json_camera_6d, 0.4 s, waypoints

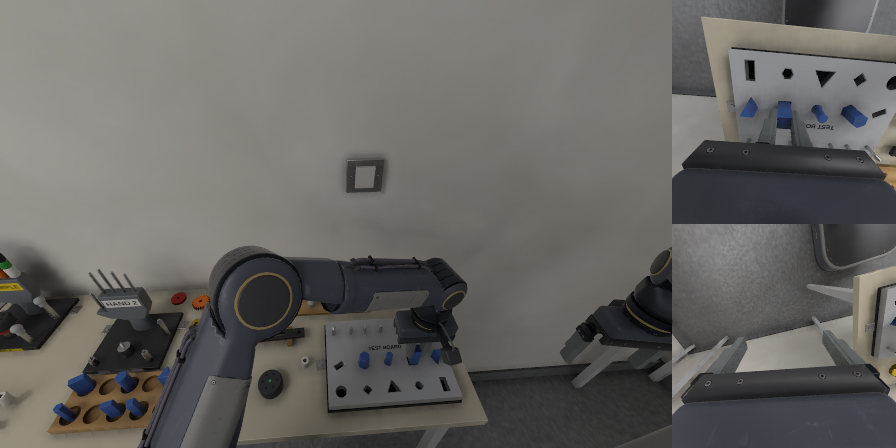R 495 248 509, 0 80 60, -99 -6 8, 110. L 176 280 606, 0 80 60, -100 3 -5, 18. Base. Camera 658, 0 -80 -60
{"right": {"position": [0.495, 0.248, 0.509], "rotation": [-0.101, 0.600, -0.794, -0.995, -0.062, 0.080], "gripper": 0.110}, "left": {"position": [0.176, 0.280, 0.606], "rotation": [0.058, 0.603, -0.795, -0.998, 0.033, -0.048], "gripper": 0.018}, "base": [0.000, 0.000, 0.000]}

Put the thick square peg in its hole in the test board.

{"right": {"position": [0.495, 0.248, 0.510], "rotation": [-0.101, 0.600, -0.793, -0.995, -0.062, 0.080], "gripper": 0.110}, "left": {"position": [0.177, 0.289, 0.612], "rotation": [0.059, 0.604, -0.795, -0.998, 0.034, -0.048], "gripper": 0.000}, "base": [0.000, 0.000, 0.000]}
